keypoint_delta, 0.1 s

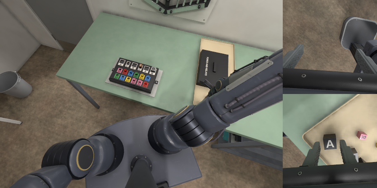R 359 698 247, 0 100 0, 71 0 70, 41. L -496 388 16, 0 100 0, 94 0 35, 110. Base. Head -15 66. Camera 745, 0 91 41, 100 0 0

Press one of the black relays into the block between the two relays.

R500514500 L500500500500500501500500500 B500500500
